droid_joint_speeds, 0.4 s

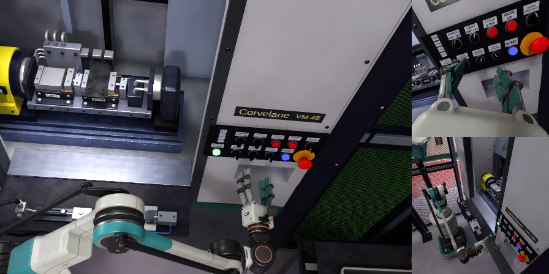R joints 86 43 133 90 85 -60, 333 -666 286, 100 0 0, 0 -87 -50, 74. Torso joints 22. Camera -325 -361 1424, 58 -11 -81, 0 -99 13

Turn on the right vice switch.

[0.13, -0.01, 0.01, 0.00, 0.13, 0.00, 0.26, 0.000]
